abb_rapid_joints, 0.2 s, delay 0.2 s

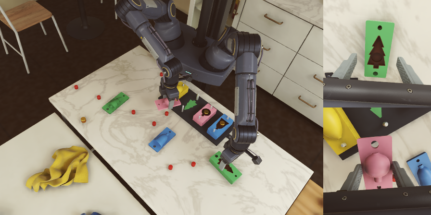R joints -13 64 38 89 -57 65 -69, 424 89 952, 0 0 -100, 56 83 0, 57. L joints 10 49 -32 70 7 55 39, 524 467 933, 0 0 -100, 95 -30 0, 78. Torso joints 591. Base. Camera 1134 477 1956, -52 -31 -79, -57 82 5
T_ROB_R: MoveAbsJ [-13.5,63.5,38.1,89.0,-57.0,65.4,-69.0], vmax, fine, tool0;
T_ROB_R: g_MoveTo 57.0;
T_ROB_L: MoveAbsJ [10.5,48.7,-31.8,70.1,7.4,55.4,38.5], vmax, fine, tool0;
T_ROB_L: g_MoveTo 77.6;
Set_torso [590.6];
Set_base [0.0,0.0,0.0];

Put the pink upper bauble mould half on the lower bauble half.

T_ROB_R: MoveAbsJ [-27.2,72.1,40.4,79.7,-56.7,68.8,-74.6], vmax, fine, tool0;
T_ROB_R: g_MoveTo 47.6;
T_ROB_L: MoveAbsJ [10.4,48.7,-31.8,70.1,7.3,55.4,38.5], vmax, fine, tool0;
Set_base [0.0,-0.2,0.0];
